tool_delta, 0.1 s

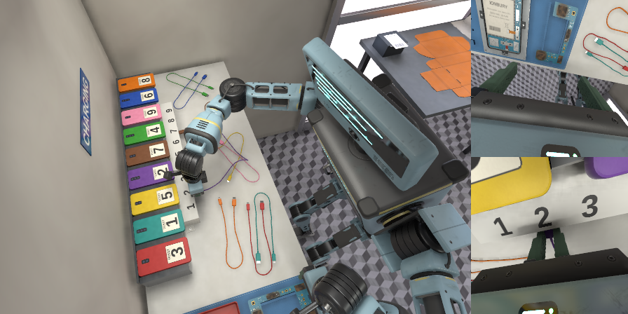R -147 967 448, 0 100 -1, -28 1 96, 15. L 189 764 58, 0 100 -1, -27 1 96, 110. Base. Camera 1857, 0 85 53, 100 0 0

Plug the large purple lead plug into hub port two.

R500499500500500500485 L500500500 B500500500
